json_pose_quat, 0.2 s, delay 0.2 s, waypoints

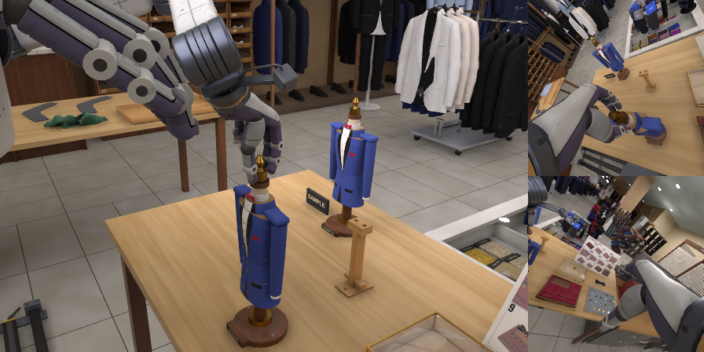R 448 -431 1367, 32 11 -94, 89 32 34, 96, tips 15 -12 123, 21 106 124, 4 106 125, -13 107 122, -28 104 102. L 551 8 1171, 0 0 -100, -49 -87 0, 30, tips 15 -24 125, 24 -69 125, 7 -69 125, -10 -40 66, -21 -39 60. Camera 551 -670 1458, 1 92 -40, 100 -1 0
{"right": {"position": [0.448, -0.431, 1.367], "rotation": [0.098, 0.567, 0.806, 0.139], "gripper": 0.096, "thumb": [0.015, -0.012, 0.123], "index": [0.021, 0.106, 0.124], "middle": [0.004, 0.106, 0.125], "ring": [-0.013, 0.107, 0.122], "little": [-0.028, 0.104, 0.102]}, "left": {"position": [0.551, 0.008, 1.171], "rotation": [0.002, 0.967, -0.254, 0.002], "gripper": 0.030, "thumb": [0.015, -0.024, 0.125], "index": [0.024, -0.069, 0.125], "middle": [0.007, -0.069, 0.125], "ring": [-0.010, -0.040, 0.066], "little": [-0.021, -0.039, 0.060]}}

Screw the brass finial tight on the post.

{"right": {"position": [0.449, -0.431, 1.367], "rotation": [0.098, 0.568, 0.805, 0.139]}, "left": {"position": [0.552, 0.009, 1.171], "rotation": [0.002, 0.918, -0.396, 0.002], "gripper": 0.015, "thumb": [0.015, -0.031, 0.125], "index": [0.024, -0.062, 0.125], "middle": [0.006, -0.062, 0.125], "little": [-0.021, -0.039, 0.059]}}
